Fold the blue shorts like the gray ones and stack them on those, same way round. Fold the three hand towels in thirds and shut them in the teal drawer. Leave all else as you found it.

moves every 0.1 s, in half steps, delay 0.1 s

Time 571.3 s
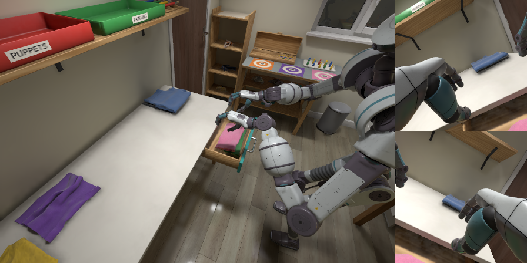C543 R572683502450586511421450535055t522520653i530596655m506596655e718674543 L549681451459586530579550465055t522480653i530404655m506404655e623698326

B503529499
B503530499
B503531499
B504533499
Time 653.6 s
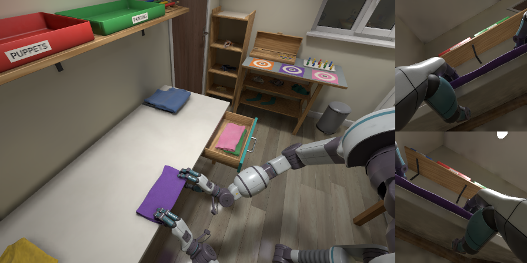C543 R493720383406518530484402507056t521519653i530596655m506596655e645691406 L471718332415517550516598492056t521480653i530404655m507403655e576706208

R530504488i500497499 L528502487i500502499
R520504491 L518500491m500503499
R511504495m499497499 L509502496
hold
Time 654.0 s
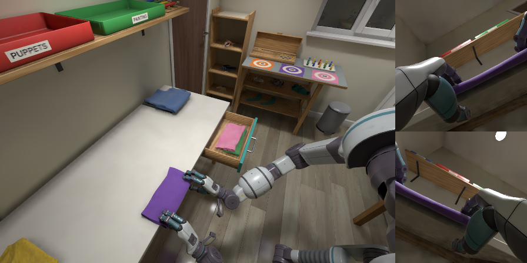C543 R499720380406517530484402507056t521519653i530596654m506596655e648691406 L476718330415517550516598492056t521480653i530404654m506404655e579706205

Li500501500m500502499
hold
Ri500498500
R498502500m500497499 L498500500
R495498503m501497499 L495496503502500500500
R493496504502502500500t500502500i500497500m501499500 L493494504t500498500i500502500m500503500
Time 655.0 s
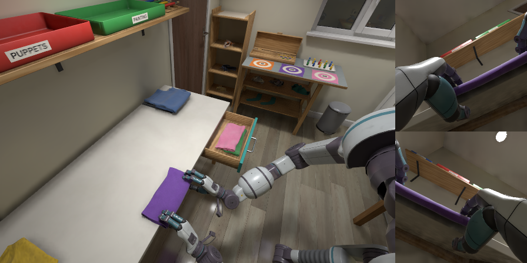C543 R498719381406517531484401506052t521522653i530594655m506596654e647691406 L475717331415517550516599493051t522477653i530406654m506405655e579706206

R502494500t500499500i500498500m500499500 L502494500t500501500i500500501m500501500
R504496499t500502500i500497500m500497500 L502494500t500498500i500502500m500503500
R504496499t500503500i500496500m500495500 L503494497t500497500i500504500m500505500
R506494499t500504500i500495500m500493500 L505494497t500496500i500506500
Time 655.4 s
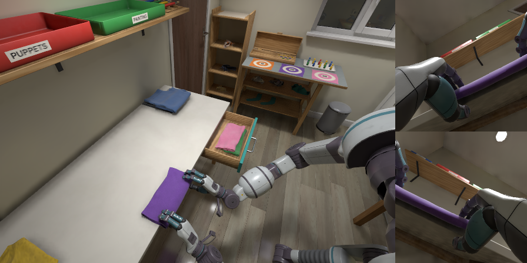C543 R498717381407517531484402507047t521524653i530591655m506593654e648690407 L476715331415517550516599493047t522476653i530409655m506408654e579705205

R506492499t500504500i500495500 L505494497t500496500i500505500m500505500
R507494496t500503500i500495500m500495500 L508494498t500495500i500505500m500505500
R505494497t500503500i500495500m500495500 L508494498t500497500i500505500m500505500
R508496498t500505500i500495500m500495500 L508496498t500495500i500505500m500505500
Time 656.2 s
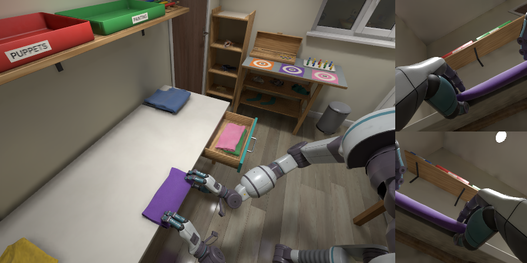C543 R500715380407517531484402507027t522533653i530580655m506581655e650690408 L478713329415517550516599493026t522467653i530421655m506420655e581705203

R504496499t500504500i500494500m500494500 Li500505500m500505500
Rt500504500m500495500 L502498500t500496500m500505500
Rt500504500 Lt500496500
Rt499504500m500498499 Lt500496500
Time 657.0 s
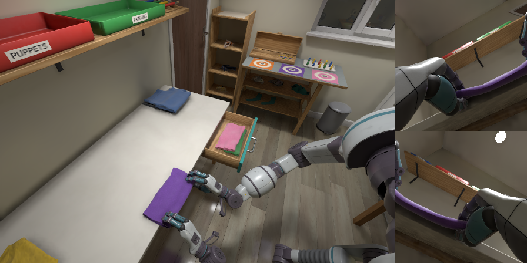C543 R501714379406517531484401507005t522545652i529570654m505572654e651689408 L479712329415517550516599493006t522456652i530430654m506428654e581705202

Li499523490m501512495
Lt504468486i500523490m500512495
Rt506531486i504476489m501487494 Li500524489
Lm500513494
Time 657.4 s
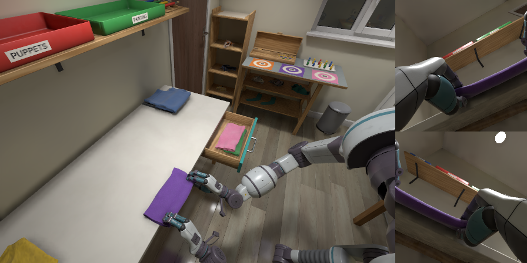C543 R501713379406517531484401506003t520546652i525570654m506571654e651689408 L479712329415517550516599493004t522454652i530430654m506430654e581705202

Ri503475489m501486494 Lt503467486
hold
Rt504532486 Lm502513494
Lt503467485i495524489m502514494
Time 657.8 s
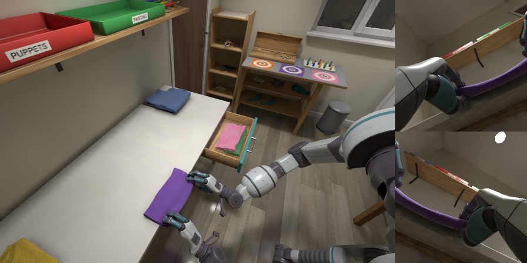C543 R501713379406517531484401506003t521546652i528569654m506571654e651689408 L479712329415517550515599493003t523454652i534431654m505430654e581705202

hold
hold
Li498526489
hold
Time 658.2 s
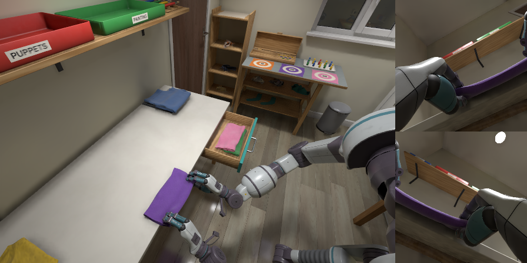C543 R502713379406517531484401506003t521546652i528569654m506571654e651689408 L479712329415517550515599493003t521454652i530430655m506431655e581705202

R498494500497500497500 L498492500499500496500
R498482500497500495500 L500482500499500494500t504466485m500514494
R500472500496500493500 L500472500496500493500e522502496
R500466500496498493500i501475489 L500468500496500493500i497526488e527504499
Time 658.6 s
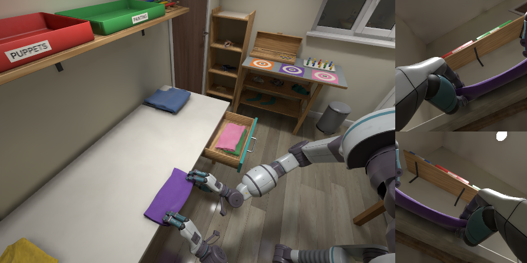C543 R501711379407520531481402508003t521546652i528569654m506570654e653688409 L479709329416520550519598492002t522454652i532431655m506432655e584705202

R498460500495500487500 L498462499495500487500t504465484m501514493
R494456500493500481500m500487494 L493458498491500482500
R491450498490500478500 L489452499490500478500
R489448499490500478500t505533485i501475489e505480521 L489448499490500476500
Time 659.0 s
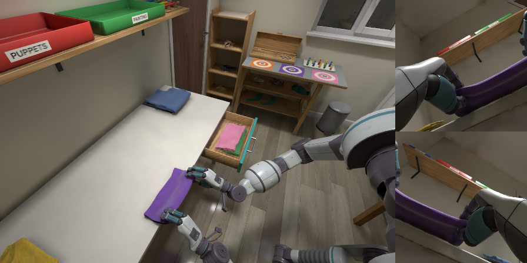C543 R500702379410533529470406513003t521545652i528569654m506569654e656686412 L477701329419533548530594486002t521455652i530432655m505433655e593707204

R489452499491500480500t505534485m501487494 L489452497491498480500t505464484i498526488e580522570
R489460499492498484500 L493456496494500485500e538512542
R491468498494498485500i500475489 L491464496495500487500i498526488e480500493
R491464496494500485500 L488460495494500485500e436488461
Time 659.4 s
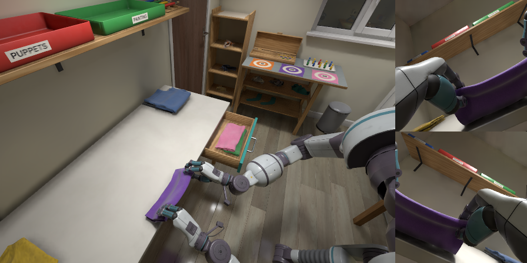C543 R498694379415546527458411519003t522545652i529568655m506569654e655682416 L476692329424546546542589482002t522455653i532433655m505433654e601710212

R490458494491500482500 L486458495493500481500e405478444
R488454495491500480500m501487494 L489456497491500480500e392470441
R488452495493500479500t503536484 L489454497491500480500e390466450
R488454495493500481500 L490456494491500480500e399466460
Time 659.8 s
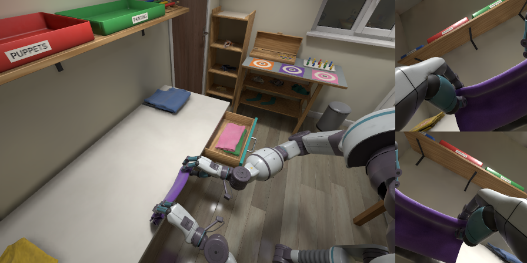C543 R496685378422558524446419524002t523544653i531567655m507568654e650678421 L473684327430558543553581477002t521455653i530433655m505433654e581705202

R490456492491500482500 L490456494491500480500e406466470
R492466494494500485500 L493466496492502485500e432474482
R497482497i497476489 L495482497e465486492
Le491496496
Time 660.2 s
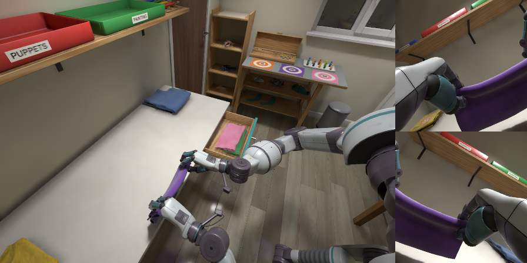C543 R494679376429567522439426527002t523544653i531566654m507567654e644675424 L472678326437566540561574473002t521456653i530433655m505433654e567700198

hold
hold
hold
hold
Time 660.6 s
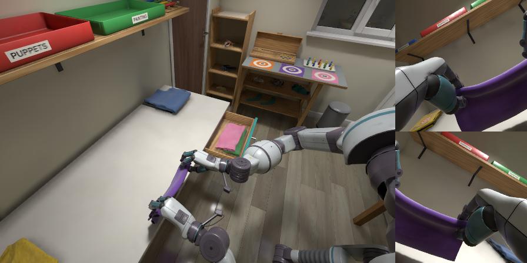C543 R495679377429567522439426527002t523544653i531566655m507567654e644675424 L472678326437566540561575472002t521456653i530433655m505433654e567700198

B500499500
B500497500
B499495500
B499492500
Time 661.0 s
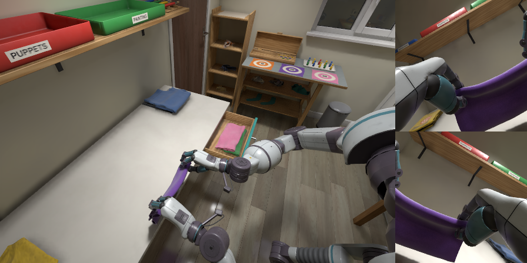C543 R495679377429567522439426527002t523544653i531566655m507567654e644675424 L472678327437566540561575473002t521456653i530433655m505433654e567700198

B499490500
B499488500
B499486500
B499483500
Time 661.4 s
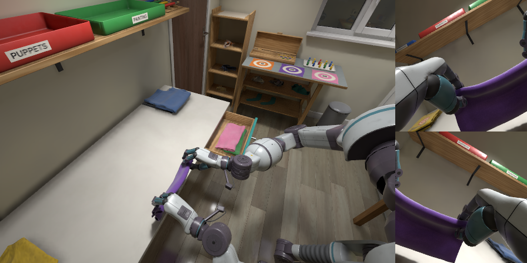C543 R497679381429567522439426527002t523544653i531566655m507567654e646675428 L475678331437566540561575473002t521456653i530433655m505433654e569700201

B498481500
B498479500
B498477500
B498475500
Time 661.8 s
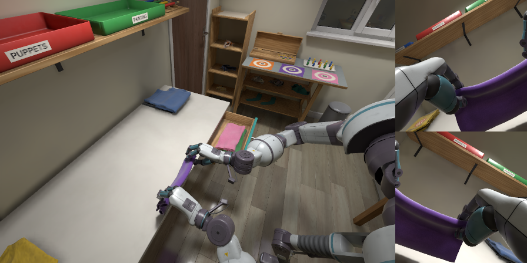C543 R501679388428566522439426527002t523544653i531566655m507567654e650675434 L479678338437566540561575473002t521456653i530433655m505433654e573700208

B497474500
B497472500
B497470500
B497468500
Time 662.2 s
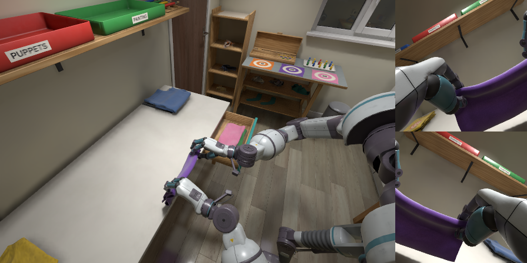C543 R507679399428566522439426527002t523544653i531566655m507567654e657675447 L485678349437566540561575473002t521456653i530433655m505433654e580700220

B497467501
B497466501
B497464500
B497463500
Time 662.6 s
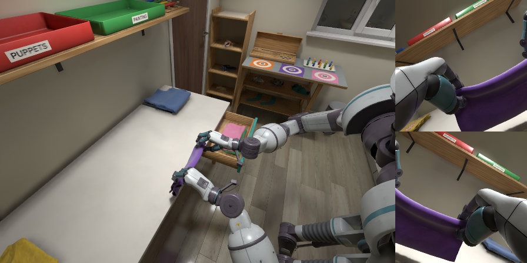C543 R513679410428567521439426527002t523544653i531566655m507567654e662675456 L491678360437566540561575473002t521456653i530433655m505433654e585700229

R500500502 B497462500
B496461500
B496460500
B496459500
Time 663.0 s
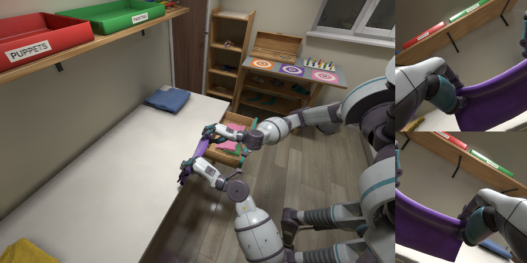C543 R522679426428567521439426527002t523544653i531566655m507567654e672675473 L500678376437566540561575473002t521456653i530433655m505433654e595700247

B497459500
B496458500
B496458500
B496458500
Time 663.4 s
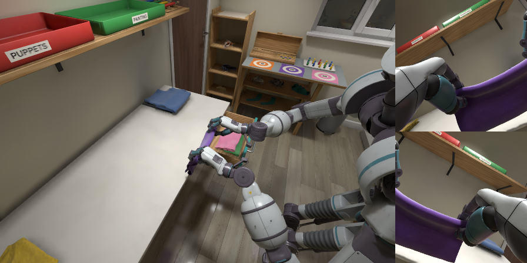C543 R530679439429567521439426527002t523544653i531566655m507567654e678675485 L507678389437566540561575473002t521456653i530433655m505433654e601700258

B496458501
B496458501
B496458500
B497458500
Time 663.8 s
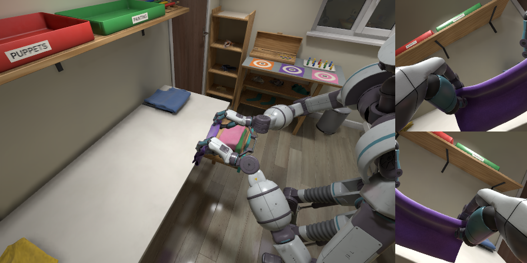C543 R538679454428566521439426527002t523544653i531566655m507567654e687675500 L516678404437566540561575473002t521456653i530433655m505433654e610700274

B497458500
B496459500
B496460500
B496460500
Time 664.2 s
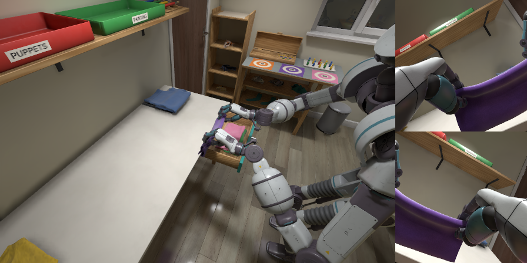C543 R547679470428567521439426527002t523544653i531566655m507567654e695675515 L525678419437566540561574473002t521456653i530433655m505433654e619700289

B496461500
B497462500
B497464500
B497465500
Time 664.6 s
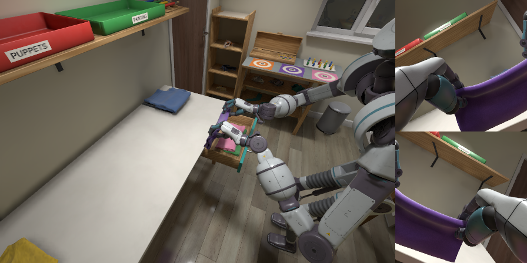C543 R555679484428566521439426527002t523544653i531566655m507567654e703675530 L533677433437566540561575473002t521456653i530433655m505433654e627700303

B497466501
B497468501
B497469500
B497471500
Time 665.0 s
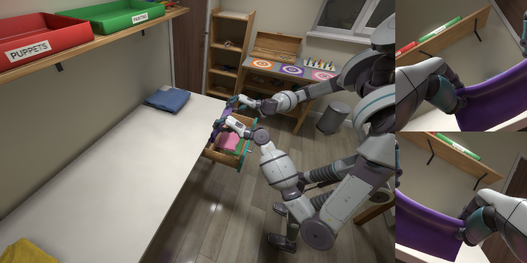C543 R561679496428566521439426527002t523544653i531566655m507567654e710675542 L539678445437566540561575473002t521456653i530433655m505433654e634700315

B497472500
B498474500
B498476500
B498479500
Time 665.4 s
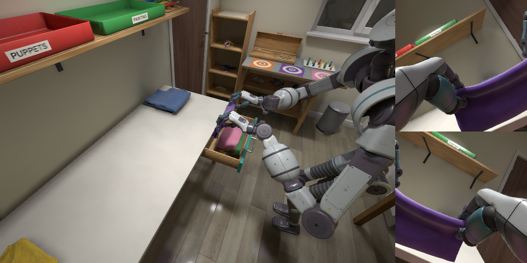C543 R567679506428566521439426527002t523544653i531566655m507567654e716675552 L545677455437566540561575473002t521456653i530433655m505433654e640700326

B498481500
B499483500
B499484500
B499486500
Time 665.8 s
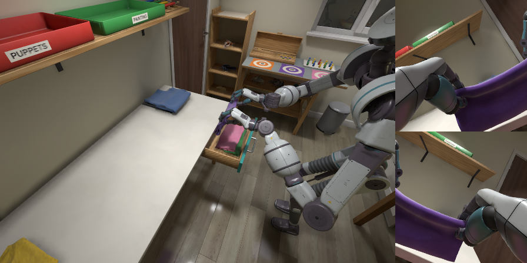C543 R571679512428566521439426527002t523544653i531566655m507567654e720675560 L549678462437566540561575473002t521456653i530433655m505433654e644700333

B499489500
B499492500
B499494500
B499496500
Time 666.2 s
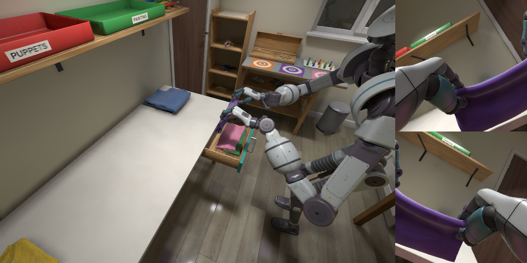C543 R573679516428566521439426527002t523544653i531566655m507567654e722675564 L551678466437566540561575473002t521456653i530433655m505433654e646700338

hold
hold
hold
hold
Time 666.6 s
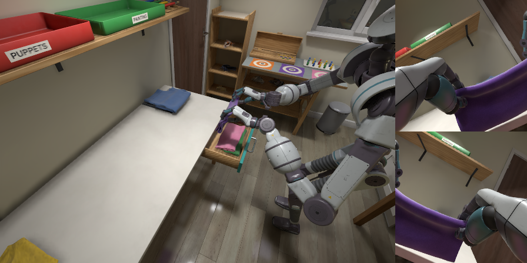C543 R573679517428566521439426527002t523544653i531566655m507567654e723675565 L551678467437566540561575473002t521456653i530433655m505433654e647700338

hold
R500526500 L498526500
R500550500 L496550501
R500564500e514520482 L496564501500502500500
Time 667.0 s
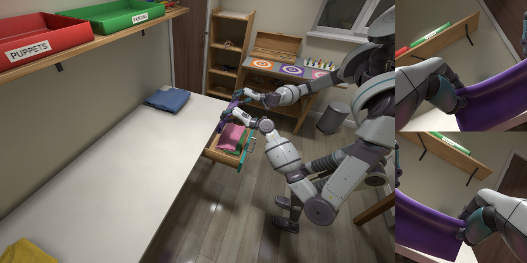C543 R573682517429567521439426527002t523544653i531566655m507567654e723676564 L551681466437567540561574473002t521456653i530433655m505433654e647700338

R498556500498500500500e511516485 L496558501500502500500
R500556498e511514485 L498558500
R500556498e508514483 L500556500500500498500
R502552500e509512485 L502554500
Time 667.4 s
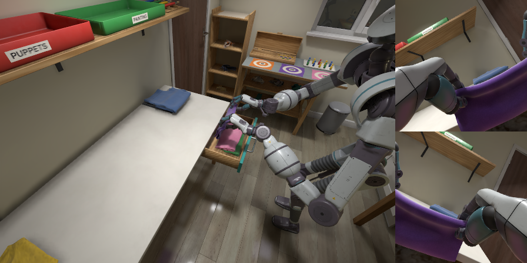C543 R573696517428567521439426528002t523544653i531566655m507567654e726680560 L550695467437567540561574472002t521456653i530433655m505434654e656703339

R502552500500500498500e507512486 L502550500500500498500
R502548500e507512486 L504548499
R502544500499500496500e505510488 L504544499499500496500
R508538498498500492500e505504495 L507538496496500493500
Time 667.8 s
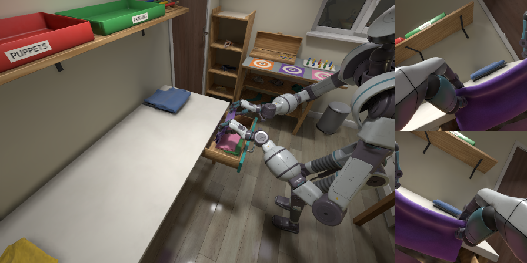C543 R574706516429568520438427528002t522544653i531566655m507567654e728683557 L551705467438568540562573472002t521456653i530433655m505434654e661704340

R513532495495500489500e502500501 L511532493495500489500
R518530491495500487500e505496503 L518532491495500487500
R522530490494500485500e505496505 L522530490493500487500
R524528490494500483500t504538484e504492507 L524528490492500484500
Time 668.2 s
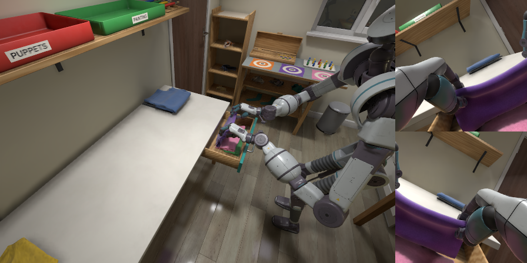C543 R576712515434573518433432530002t522543653i531566655m507567654e729683557 L554711465443573538567568469002t521456653i530433655m505434654e660703338

R524532490491500482500e502492510 L524530490491500480500
R522528490491500480500m500488495e499490511 L522528490491500480500
R522530490491500480500i497476488e497490511 L522530488491500480500
R522526488491500480500m500487494 L522528488491500480500t505462483
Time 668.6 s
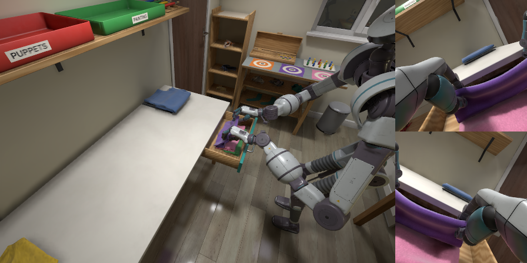C543 R583720513446583513424445535002t522543653i531566654m507566654e729681559 L560719462455583532576555465002t521456653i530434654m505434654e656700333

R520524489491500480500t504539483 L520524491491500480500
R518524491490500478500 L519522493491500480500
R517522494493498479500i497476489 L517520494491500480500
R515518494493498481500 L517518494491500482500e471488493
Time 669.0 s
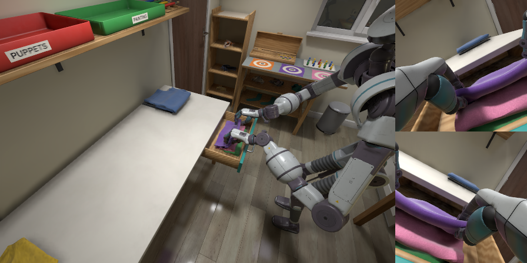C543 R587725510457590508418457538002t522543654i531565654m506566654e728680560 L564723461465590527582543463002t521456653i530434654m505434654e653699332

R515514494494500483500 L515514492492500484500e473488492
R513512495494500485500 L511512493494500485500
R511510495495500487500 L511512495494500485500
hold
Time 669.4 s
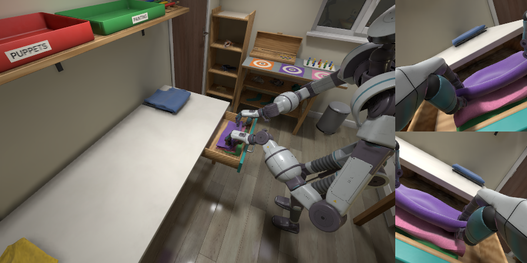C543 R590728509468595503413469539002t522542654i530564654m506565654e726678562 L567727459476595522587531461002t521456653i530434654m505434654e648697330

R502500500497500497500
hold
R500500500
hold
R500498500 L500498500
R498494500 L498494500
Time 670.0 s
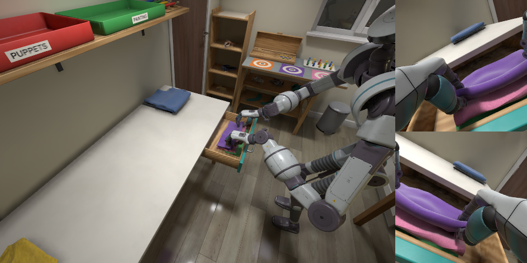C543 R590728509469595502413471540002t522542654i530564654m506565653e726678562 L568727459478595522587530460002t521456653i530434654m505434654e648697331

R498492500t503535486i498482491m500491496 L498492500t504468487i499519491m501509496
R498494500t501521494i499492497m500497499 L498494500t502481495i499508497m501503499
R498496500t501505499i501505500m500506501 L498496500t501497500i500495500m501494501
R498494500m500504501 L498496500i500497500m500497501
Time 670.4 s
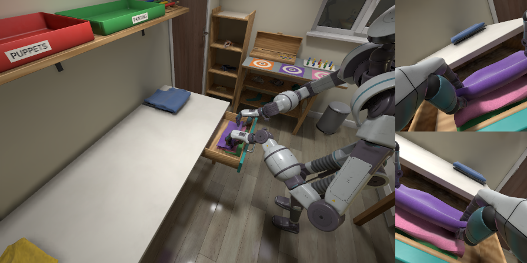C543 R590727509469595502413471540003t520542654i527566655m506566654e726677563 L567726459478595522587530460003t521457654i530433655m506433654e647697331

R498494500t501503499i503506500m500507501 L498496500t501499499i500495499m500494500
Rt500504499i502502500m500503500 L499496502t500498499i500499500m500498500
R498496500t500500499i502505500m500506500 L499496502t500501499i500496499m500494499
R498496500t500501499i500502499m500503499 L500496502i500498500m500497500
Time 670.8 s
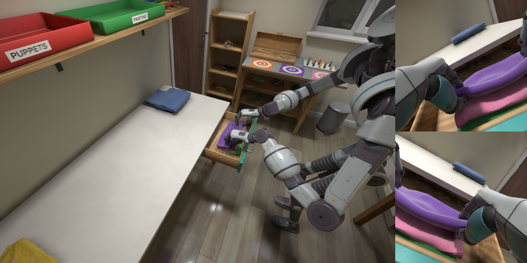C543 R590726509469595502413471540008t522543654i531572655m506573655e726677563 L567725459478595522587529460009t521457653i530427655m506428655e647697331

R498494500t500497499i500505499m499505500 L500494500t500504499i500494499m500493499
R500494500i499502500m500501500 L498494500i500498500m500499500
R500488500t500494500i499503500m500503500 L498490500t500505500i500496500m500497500
R500484502m500501500e494492508 L500484500t500504501
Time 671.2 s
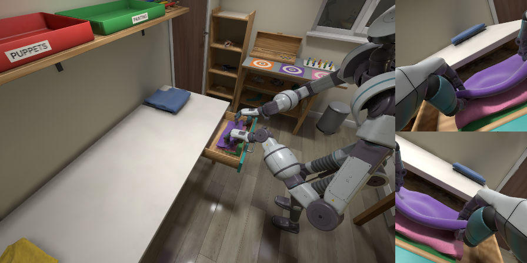C543 R590725509469595502413471540015t522541653i531577654m506577654e725677563 L567724459478595522587529460017t521460652i530423654m506422654e646696331

R500476502t500494501i499504500m500504500e492488510 L501474498t500506501i500495501m500495501
R500468500t500498500i500502500m500502500e492488510 L500468498t500502500i500499500m500498500
R501462498t500496500i500504500m500504500e494490508 L500462500t500504500i500496500m500496500
R502460500t500499500i500501500m500501500e494490510 L500460500t501500500i500499500m500499500
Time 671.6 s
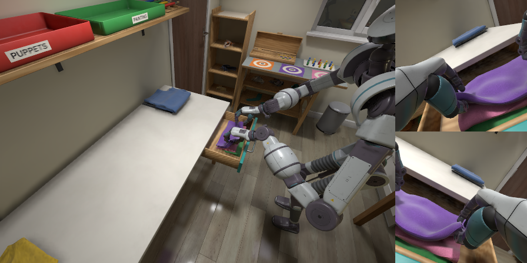C543 R590720509469595502413471540023t521536653i530580654m506580654e724675565 L567719459478595522587530461026t521465653i530419655m506419655e645696331

R504454501503500503500t500496500i500504500m500504500e497490511 L500454498500500502500t500504500i500496500m500496500
R508446498504500507500t500498500i500502500m500501500e502488510 L500446498501500504500t500501500i500499500m500499500
R514440498504500509500t500495500i500505500m500505500e509488510 L499438496503500505500t500505500i500496500m500496500
R516436498505500511500t500499500i500501500m500501500e511486512 L496430493504500507500t500501500i500499500m500499500
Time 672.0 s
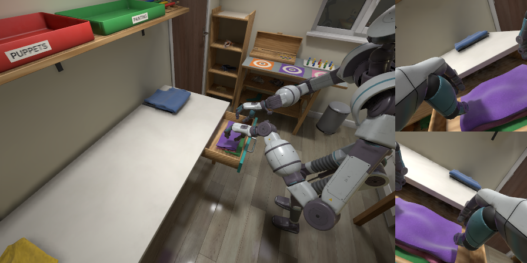C543 R591709509466594504414467539030t521533653i530583654m506583654e725672567 L567708459476594523586531461031t521468653i530416654m506416654e641694331

R520448497504500509500t500496500i500504500m500504500 L498434490504500507500t500504500i500496500m500496500
R522458498504500509500t500499500i500501500m500501500 L496436491502500508500t500501500i500499500m500499500
R530476496505500513500t500495500i500505500m500505500 L497446488502500508500t500504500i500496500m500496500e484486487
R535490493509500518500t500498500i500501500m500501500 L496452484504500509500t500501500i500499500m500499500
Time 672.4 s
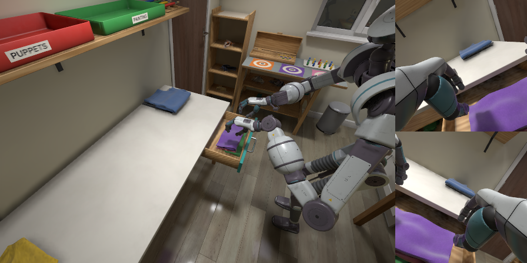C543 R594699509460591507416461538036t521530653i530587654m506587654e727670569 L566695457471593525585536461037t521471653i530413655m506413654e639693330

R547500490509500520500t500497500i500502500m500503500 L498458476504500509500t500504500i500496500m500496500
R554502486509500520500t500499500m500501500e563500494 L501460471504500509500t500501500i500499500m500499500
R564502484509500520500e566496493 L499462465504500509500t500504500i500496500m500496500
R572504482509502520500t500501500m500499500e572494490 L498466461504500507500t501501500i500499500m500499500
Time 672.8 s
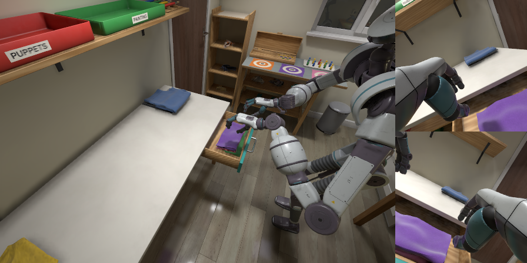C543 R604697507447584513423446534041t521527653i530589654m506590654e742670568 L565685452465589528582544463043t521473653i530410655m506410655e638689322

R579506480509502518500t501502500 L497470455504500507500t501505500i500496500m500496500
R581504479509500518500t501507499i500496499m500498499 L500474452502500510500t500506500i500495500m500495500
R558506483505500513500t500500501i500499500m500499500 L500486467i500496500
R527504491t500498500 L501494487t500503500
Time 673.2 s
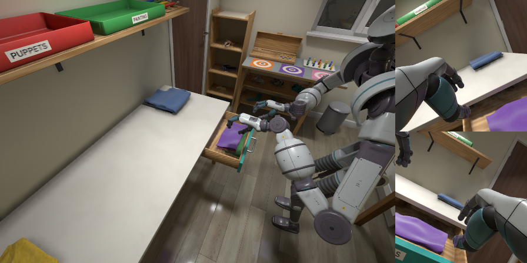C543 R620697503436575518431434531036t522531653i530587654m506588654e757668566 L565678443460586530579549464053t521479653i530405655m506405655e641683312

R502504500500500502500 L498502499500500500500
hold
hold
hold
